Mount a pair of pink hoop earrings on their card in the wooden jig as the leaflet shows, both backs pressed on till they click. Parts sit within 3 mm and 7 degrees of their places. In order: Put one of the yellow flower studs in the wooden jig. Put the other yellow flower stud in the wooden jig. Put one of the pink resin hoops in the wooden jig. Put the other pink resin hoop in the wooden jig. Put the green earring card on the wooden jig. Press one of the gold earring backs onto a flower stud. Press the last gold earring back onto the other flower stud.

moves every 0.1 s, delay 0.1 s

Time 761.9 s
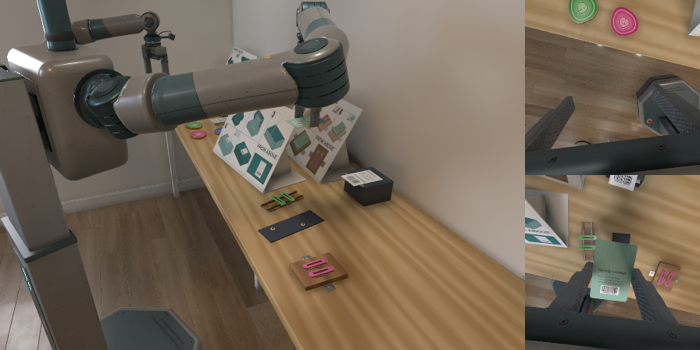C528 R527592494499600500547501412064e519539411 L387608651500600500568500427128e305553633

B476489472
R499499502 B485493482
B493497492
hold
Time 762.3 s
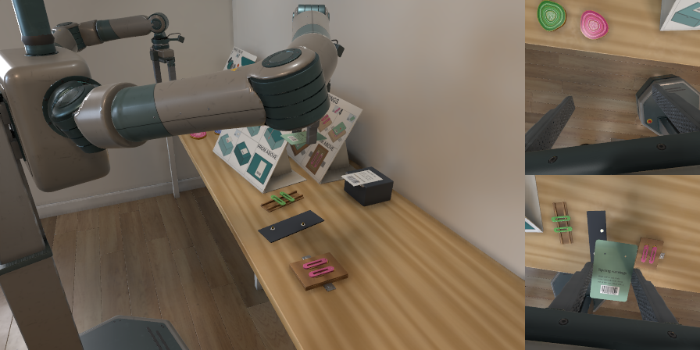C528 R523592469499600500539500408064e508539388 L397608638500600500562500421128e314553627

hold
hold
hold
hold
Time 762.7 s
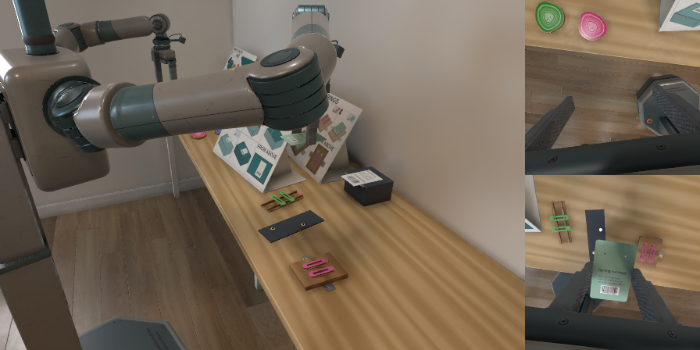C528 R523592469499600499539500408064e507539387 L398609639500600500561500421128e314553627

hold
hold
hold
R502512497
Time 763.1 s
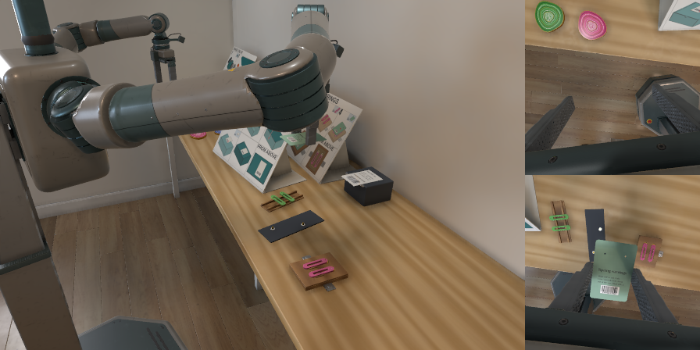C528 R523592469499600500539500408064e507539387 L397608638500600500561500421128e313553627

R505526493
R508543489
R511555487
R513563485e499525487
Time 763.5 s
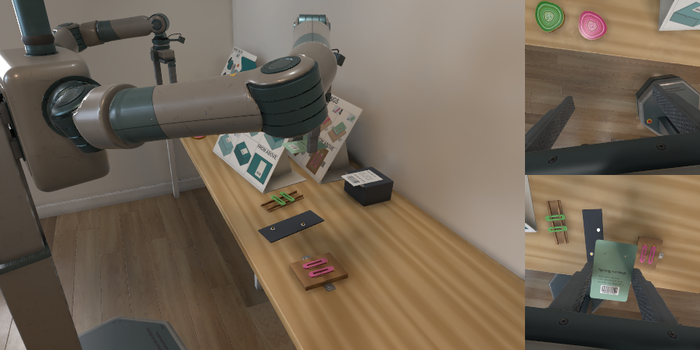C528 R525599468499600499539500408064e507543385 L397609638500600500561500421128e313553627

R514566485
R514567484
R514567484
R514567484
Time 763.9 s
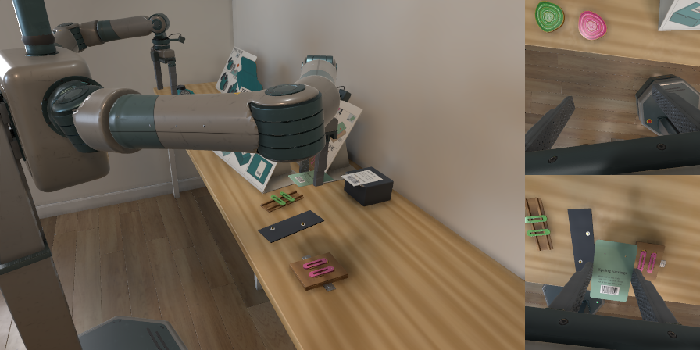C528 R529620463499600499539500408064e507551381 L397609638500600500561500421128e313553627

R514567485e500521496
R513564486501500499500
R513559486
R510548489
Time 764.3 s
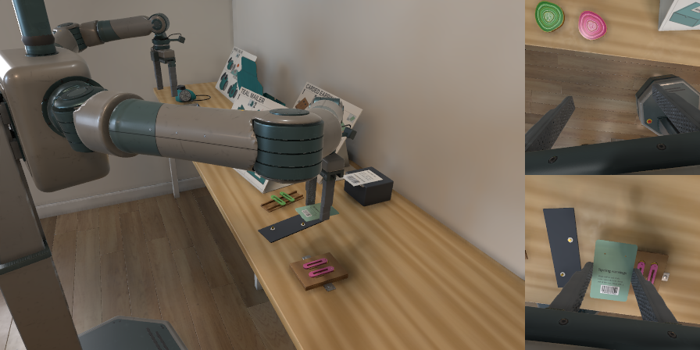C528 R534642458499600499539500408064e507559380 L397609638500600500561500421128e313553627

R507535491
R504520495
hold
R500502499500500499500
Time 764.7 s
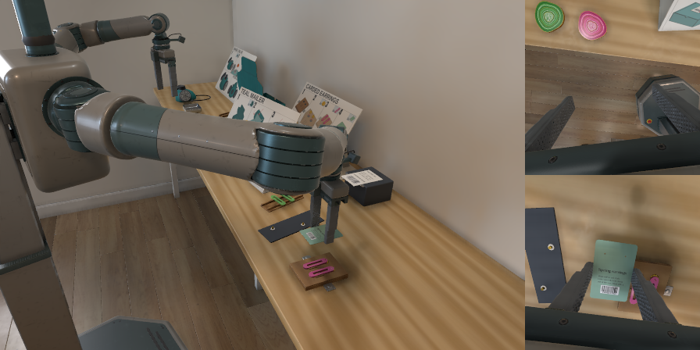C528 R537656455499600500539500408064e507563380 L397609638500600500561500421128e313553627

hold
hold
R499499499
R498500493
